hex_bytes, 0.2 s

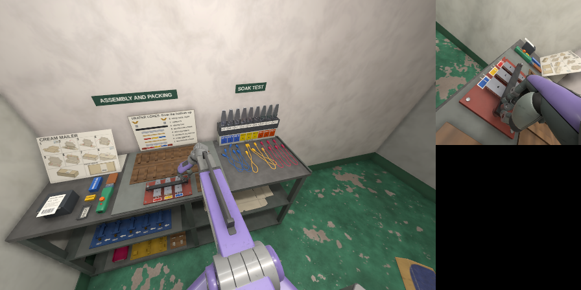R -199 750 605, 0 100 0, -97 0 -24, 9, tips 14 34 122, 24 60 122, 6 56 123, -8 29 64, -17 30 57. Base. Camera 1618, 0 62 78, 100 0 0

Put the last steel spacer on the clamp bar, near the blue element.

7DF817804800800800FFF800800800800800800800800800800800800800800800800800800
